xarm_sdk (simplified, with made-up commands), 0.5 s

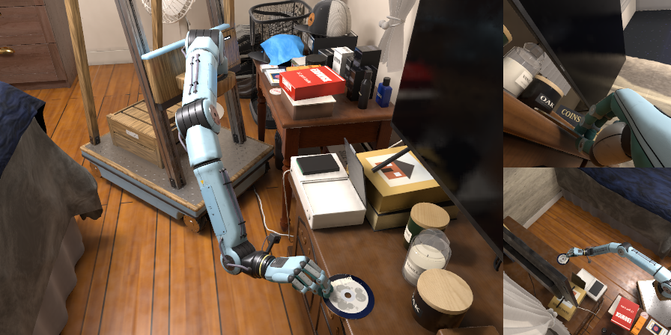R 1025 -511 7, 92 3 -40, 40 1 92, 0, tips 15 39 124, 23 53 125, 6 53 125, -10 40 63, -21 39 57. Camera 1222 -1065 778, -48 65 -59, 81 59 0
arm.set_servo_cartesian([1024.5, -510.8, 7.2, 113.5, 0.0, 91.7])
arm.set_gripper_position(0)
arm.move_thumb(14.8, 38.9, 123.8)
arm.move_index(23.4, 53.0, 125.0)
arm.move_middle(5.9, 52.9, 124.6)
arm.move_ring(-9.7, 40.1, 63.1)
arm.move_little(-20.9, 39.3, 56.8)

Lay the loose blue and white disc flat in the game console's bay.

arm.set_servo_cartesian([1021.4, -502.0, 96.9, 113.6, -0.1, 92.6])
arm.move_thumb(16.8, 51.9, 119.8)
arm.move_index(21.7, 45.6, 122.6)
arm.move_middle(5.5, 45.6, 121.9)
arm.move_ring(-9.6, 40.0, 58.2)
arm.move_little(-20.6, 39.3, 53.1)
